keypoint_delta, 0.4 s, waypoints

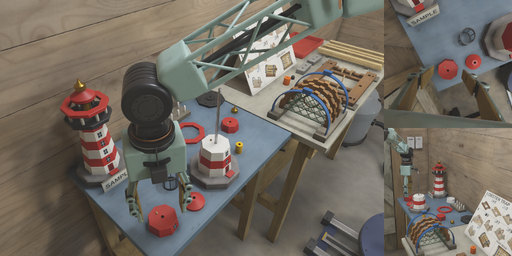R -76 594 400, 0 100 0, 97 0 26, 96. Camera 664, 0 64 77, 100 0 0

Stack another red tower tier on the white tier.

R500530500500500500500501500
